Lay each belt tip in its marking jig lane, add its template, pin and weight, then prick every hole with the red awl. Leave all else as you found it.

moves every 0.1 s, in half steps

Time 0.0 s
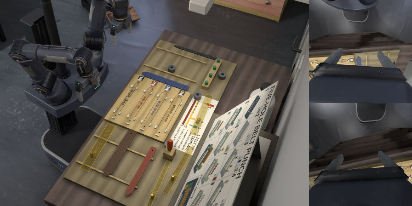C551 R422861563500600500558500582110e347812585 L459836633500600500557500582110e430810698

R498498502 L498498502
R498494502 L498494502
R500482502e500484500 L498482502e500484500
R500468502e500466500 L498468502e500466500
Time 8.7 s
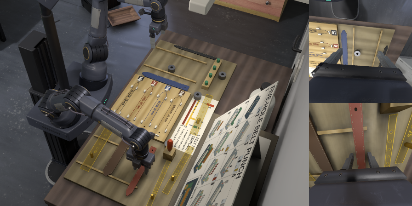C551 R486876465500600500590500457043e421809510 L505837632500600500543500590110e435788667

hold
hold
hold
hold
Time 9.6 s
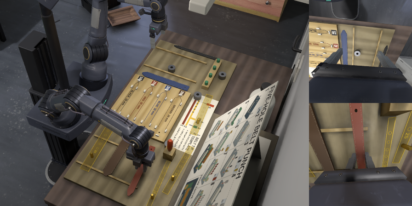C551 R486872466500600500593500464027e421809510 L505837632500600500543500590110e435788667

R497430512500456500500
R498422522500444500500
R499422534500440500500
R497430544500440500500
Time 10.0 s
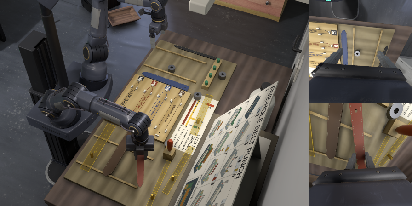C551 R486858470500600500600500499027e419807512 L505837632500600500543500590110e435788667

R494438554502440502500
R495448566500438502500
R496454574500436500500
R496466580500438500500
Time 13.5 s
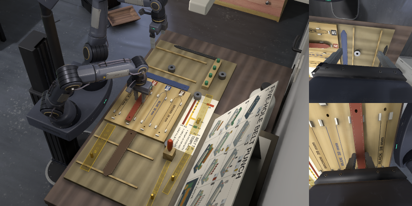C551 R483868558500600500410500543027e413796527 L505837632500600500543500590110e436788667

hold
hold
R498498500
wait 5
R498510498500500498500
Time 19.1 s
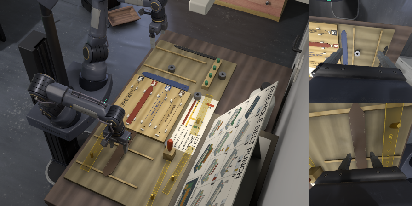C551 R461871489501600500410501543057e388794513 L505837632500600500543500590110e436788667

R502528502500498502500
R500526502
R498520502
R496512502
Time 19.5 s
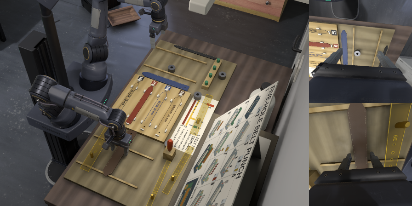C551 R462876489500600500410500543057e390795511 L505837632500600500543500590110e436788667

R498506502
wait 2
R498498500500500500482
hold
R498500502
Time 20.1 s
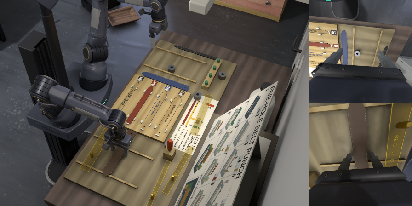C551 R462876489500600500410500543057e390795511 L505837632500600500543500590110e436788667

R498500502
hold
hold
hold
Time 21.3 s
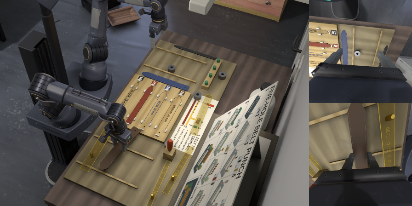C551 R463866490500600500421500562043e389794513 L505837632500600500543500590110e436788667

R525454527500560502500
R537470534500562500500
R540482538500564500500
R542492543500564500500
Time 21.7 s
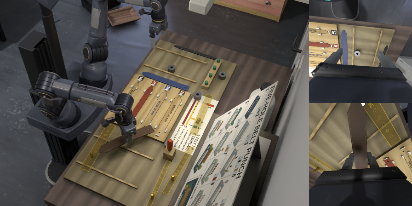C551 R471860497500600500458500591043e394794515 L505837632500600500543500590110e436788667

R544496545500564500500
R544498543500564498500
R544498543500564498500
R544498543500564500500
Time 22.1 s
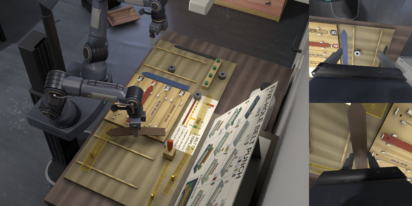C551 R480860505500600500499500600043e402795518 L505837632500600500543500590110e436788667

R544500543500564500500
R542500541500564498500
R542498543500562498500
R544498543500564500500
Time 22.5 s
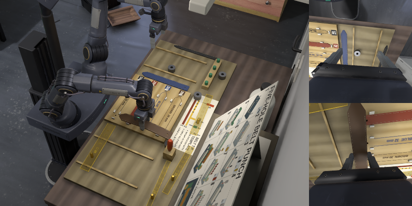C551 R491860516500600500550500586043e411797523 L505837632500600500543500590110e436788667

R544498543500564500500
R544500543500564498500
R542500541500564498500
R542498541500564500500
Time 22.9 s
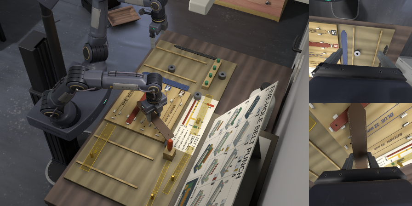C551 R501860525500600500585500553043e421799529 L505837632500600500543500590110e435788667

R542498541500564500500
R544500543500564500500
R544500543500566498500
R542504543500566498500
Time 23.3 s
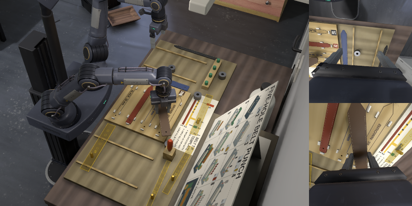C551 R511860534500600500600500507043e431804537 L505837632500600500543500590110e435788667

R538510538500562498500
R533524532500560500500
R524534523500556500500
R513536513500544500500
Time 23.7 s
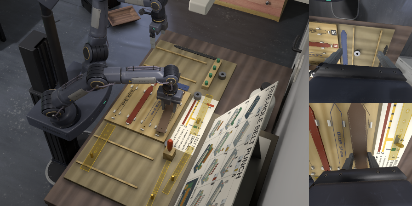C551 R518866541500600500593500464043e439810543 L505837632500600500543500590110e435788667

R503528506500526498500
R498514500500512498500
hold
hold
hold
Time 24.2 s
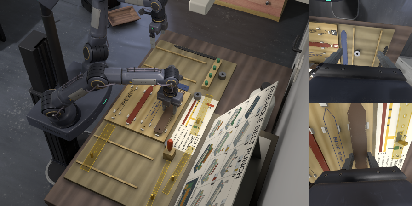C551 R518869541500600500590500457043e439811544 L505837632500600500543500590110e435788667

hold
hold
R496498498
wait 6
R496506500
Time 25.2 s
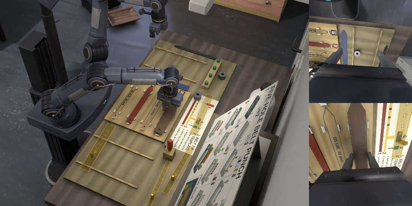C551 R518869541500600500590500457043e439811544 L505837632500600500543500590110e435788667

R498516500
R498520498
R496520498
R496516500
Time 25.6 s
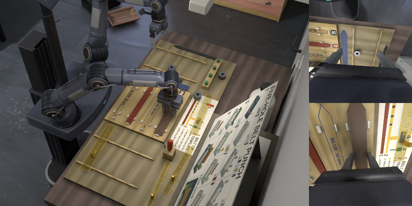C551 R518874541500600500590500457043e439811543 L505837632500600500543500590110e435788667

R496512500500500500517
R498506500
hold
hold
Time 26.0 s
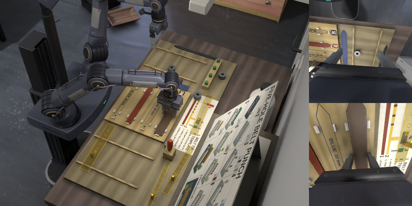C551 R518875541500600500590500457051e440811543 L505837632500600500543500590110e435788667

hold
hold
hold
hold
R496486500500498500500 L508498505500500500460
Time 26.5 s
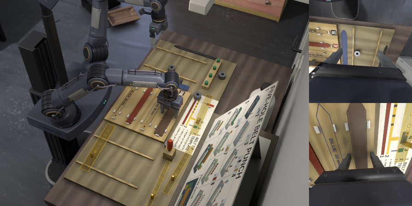C551 R518875541500600500590500457060e440811543 L505837632500600500543500590110e435788667

R496468498500494500500 L523498510500500500460
R494442497500484500500 L550500521500500500460
R488420495500472500500 L573500530500500500460
R477410488500464500500 L593498538500500498460
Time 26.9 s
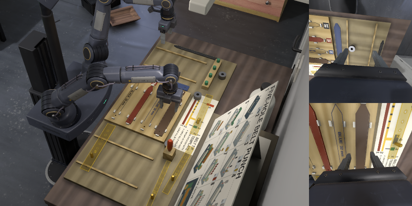C551 R517863540500600500595500468060e439810543 L516837636499600500543500590076e442788660

R466416482500462500500 L600498542500500498460
R450420475500458500500 L600502542500500498473
R437426465500456502500 L594508540
R426440458500458502500 L581516534
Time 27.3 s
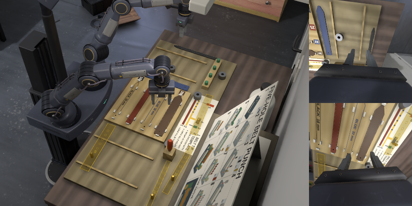C551 R508846535500600500600500499060e431803540 L538838645500600500543500590034e460793649

R420456456500458500500e430458461 L569526529
R413466451500456500500e418458457 L558538524
R405474446500454500500 L550548519
R399484443500452502500 L541560516
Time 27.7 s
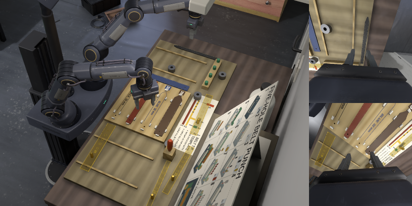C551 R490838524501600500595499532060e412794531 L552847651500600500543500590034e474802647

R394492441500450502500 L533572513
R390496438500448500500 L521578508
R388498436500448500500 L512578505
R386498436500446502500 L504560502e509508493
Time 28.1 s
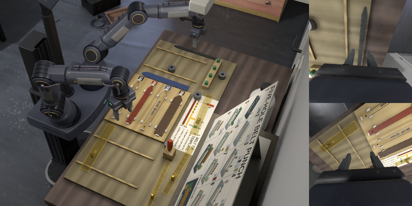C551 R464837509501600500573500568060e389789525 L557865654500600500543500590034e479806648

R392500439500448502500 L500536500e505504490
R399500443500452502500 L498516500500502500500
R414498453500460502500
R439498468500472502500
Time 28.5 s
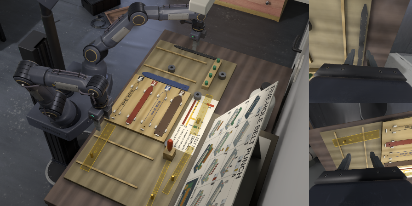C551 R446837499500600500549500587060e372788525 L558869654500600500544500590034e480807647

R462498480500484500500 L498498500
R483500490
hold
hold
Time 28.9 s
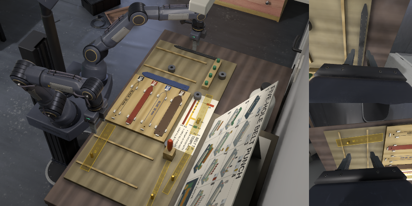C551 R441838496500600500543500590060e369788526 L558869654500600500544500590034e480807647

hold
hold
hold
hold
hold
R498500502
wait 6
L498514502
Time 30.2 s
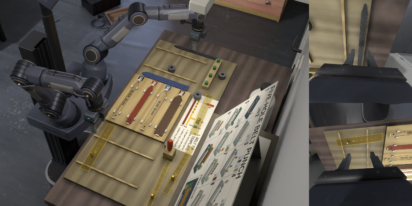C551 R442838496500600500543500590060e369788526 L558869654500600500544500590034e479807647

L500532504500498498500
L500540504
L498538502
L498528502
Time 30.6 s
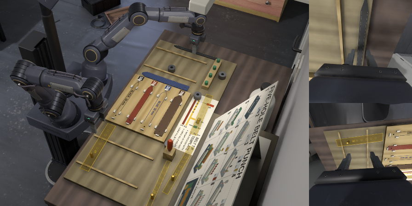C551 R442838496500600500543500590060e369788526 L558876654500600500543500590034e480807647

L498516502
L498506500
hold
hold
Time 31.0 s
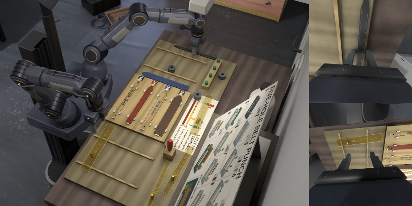C551 R442838496500600500543500590060e369788526 L558879654501600500543500590034e480808647

L498498500500500500481
hold
hold
hold
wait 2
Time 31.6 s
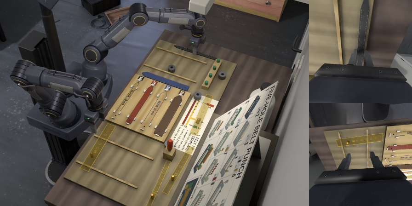C551 R442838496500600500543500590060e369788526 L558879654500600500543500590019e480808647

hold
hold
L498484502
L496466500
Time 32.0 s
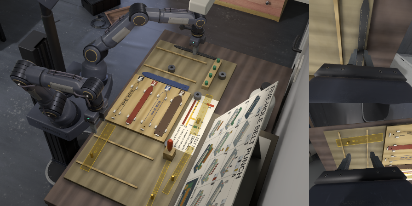C551 R442838496500600500543500590060e369788526 L558878654500600500543500590019e480808647

L487446491
L474436479500504500500
L450440457500514500500
L428456434500526500500
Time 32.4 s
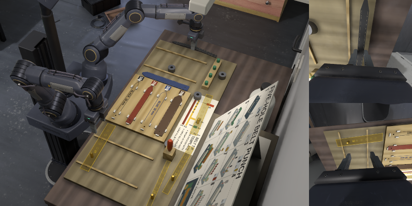C551 R442838496500600500543500590060e369788526 L553866649501600500547500588019e474802646

L412470417500538500500
L407482412500546502500
L403492410500550502500
L405496412500550500500
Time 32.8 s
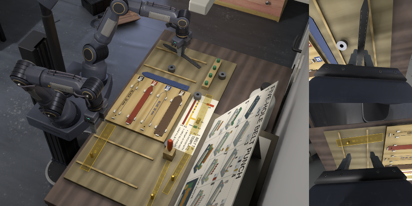C551 R441838496500600500543500590060e369788526 L533862630501600500573499569019e457792648

R498498502 L407498410500550500500
L403498408500552502500
L403500410500552502500
L403500410500552500500
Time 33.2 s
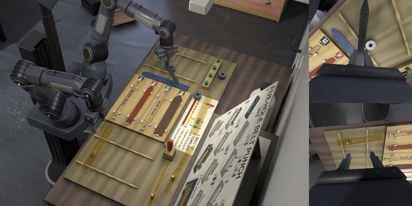C551 R441838496500600500543500590060e369788526 L516862613501600500591499541019e448788652

L405498412498550500500
L405498412498550502500
L405498410500550502500
L405500410500552500500e491496471
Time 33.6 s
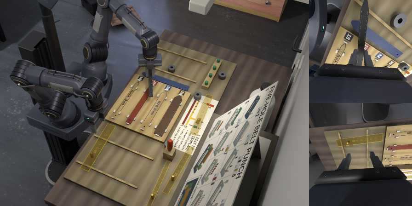C551 R441838496500600500543500590060e369788526 L493862591501600500600499499019e444787651

L405500410500552500500
L405504412500550502500
L414514421500540502500
L430522437498530500500
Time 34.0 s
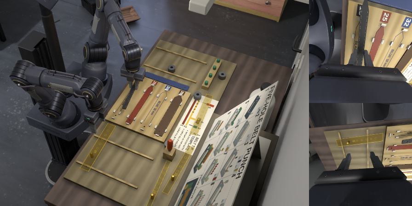C551 R441838496500600500543500590060e369788526 L473864572500600501593500464019e443787642

L454528459498516500500
L476528481500506500500
L492516495
L498504500
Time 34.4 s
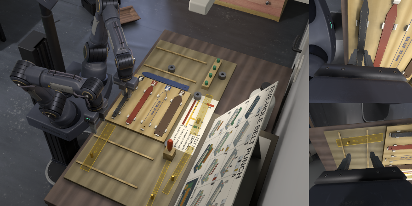C551 R441838496500600500543500590060e369788526 L467869566501600501590500457019e444787637

hold
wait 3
L502498504
hold
hold
